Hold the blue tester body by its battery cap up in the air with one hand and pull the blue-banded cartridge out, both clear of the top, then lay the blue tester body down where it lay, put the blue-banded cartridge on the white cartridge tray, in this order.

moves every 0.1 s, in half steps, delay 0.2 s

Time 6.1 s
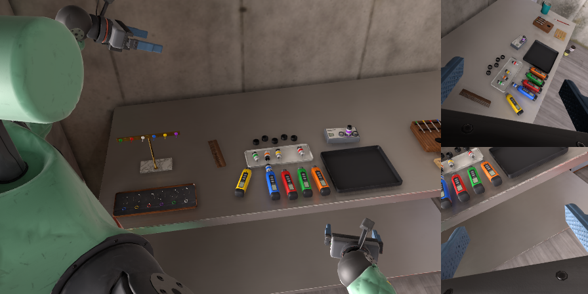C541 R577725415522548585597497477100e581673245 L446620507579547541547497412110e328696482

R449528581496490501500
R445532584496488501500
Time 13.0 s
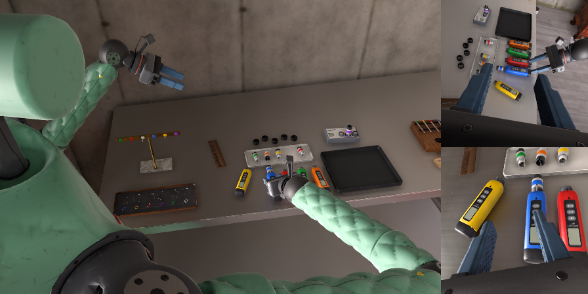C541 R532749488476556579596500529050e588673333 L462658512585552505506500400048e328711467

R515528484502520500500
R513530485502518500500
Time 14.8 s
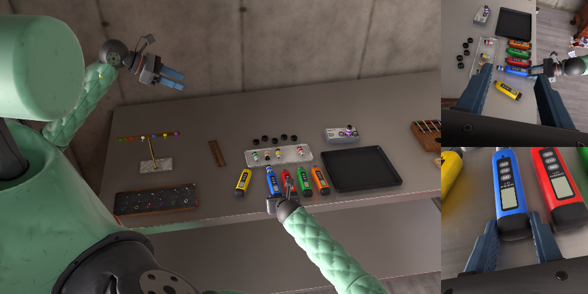C541 R536769487492556582599500510035e574699325 L462658512585552506506500400048e328711467

hold
R500494498 L501498496
R499482496e499496506 L503508497500504500500
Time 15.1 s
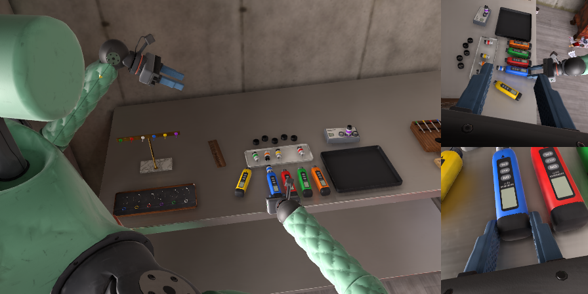C541 R536769487492556582599500510035e575699325 L462658512585552506506500400048e328711467

R499466496e508486506 L510520500500508502500
R498446498500496500500e523464513 L517538502500516502500
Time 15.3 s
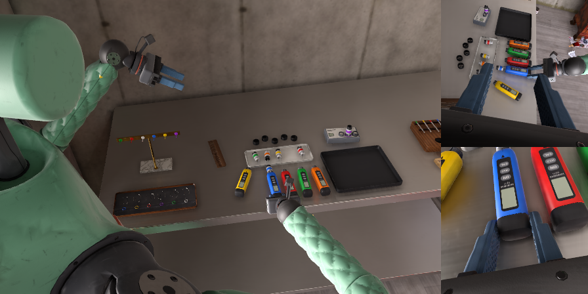C541 R536767487492556582599500510035e575699325 L462659512585552505505500400048e329711467

R494432501500490500500 L523552503501522504500
R488426503502480500500 L526564505501524504500
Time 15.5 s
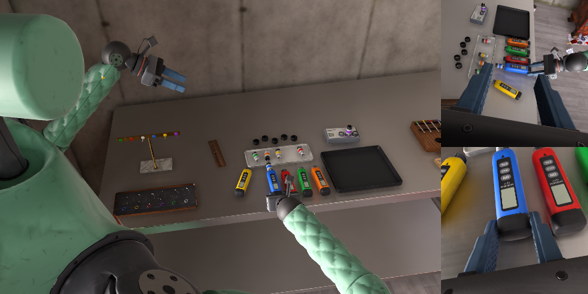C541 R536763487491556582599500511035e577696325 L464663512585553500500500400048e329712467

R484434503502472500500 L526562506503524503500
R482446504500470502500e551372564 L522556505500520502500
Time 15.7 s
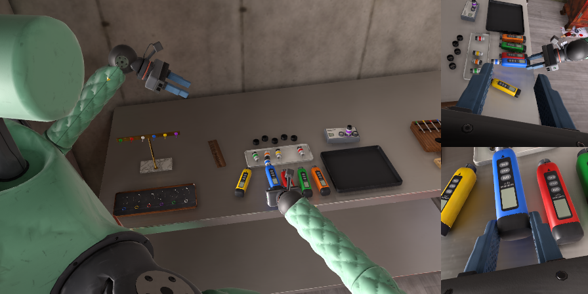C541 R535757487488556582599500515035e579693326 L466668513584554495494500400048e329712467

R484454503500472500500e541368573 L517546504500518502500
R484460502500474500500e532358581 L516542500501516504500
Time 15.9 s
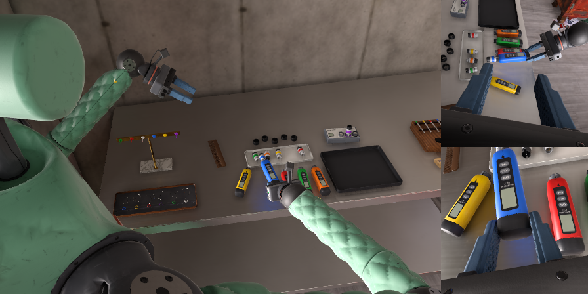C541 R533750488477556580596500528035e587676332 L469676514583555487484501401048e331712467

R486460501500474500500e522342598 L515538501503516503500
R488464501500476500500e508330609 L515536501502514502500
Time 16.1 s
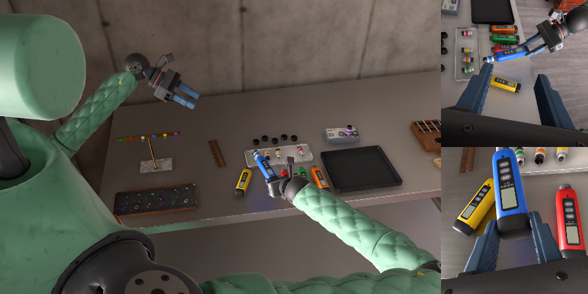C541 R531746489470556577593500537035e591663338 L471681515581556482478500403048e332713468

R488462501500478500500 L515536501500514502500
R487462499498476500500 L515540503500516502500
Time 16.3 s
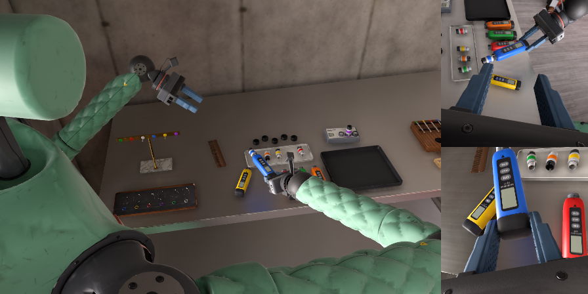C541 R530744489464556575590500543035e592656342 L472684515580556479473501404048e333713468

R486454501500470500500e454330625 L520550506501520504500e538506516
R484446502500466500500e443352613 L523558503501522504500e545508517
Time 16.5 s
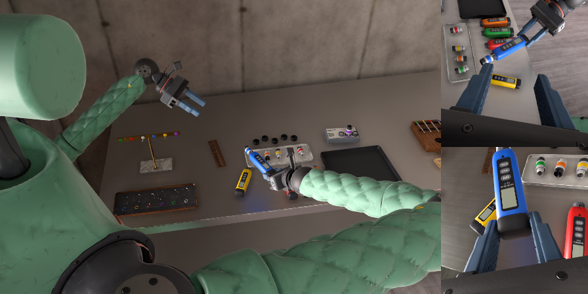C541 R529739489457556571585500552035e591632357 L475690516578557473467501406048e335713469

R482442500500462500500e443384595 L528562498501522504500e547510516
R480442500498460500500e447414575 L533558491501518504500
